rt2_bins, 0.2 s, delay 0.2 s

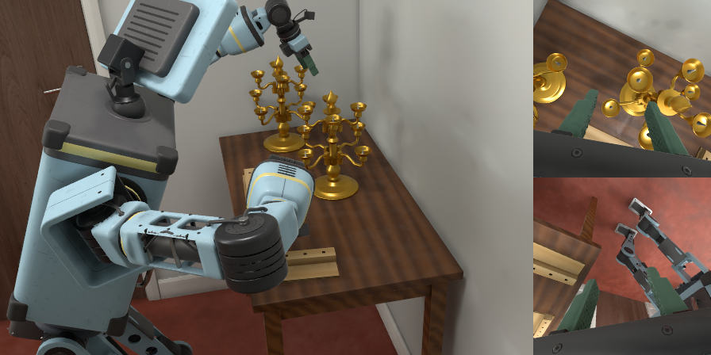R 333 -147 253, -25 20 -95, -72 -70 4, 60. L 588 566 375, 42 8 -91, 22 -98 2, 59. Base. Camera 249 -1234 1055, 9 86 -50, 99 -14 -8

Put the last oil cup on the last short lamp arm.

0 128 128 128 128 128 128 116 102 150 117 132 109 112 118 128 128 128
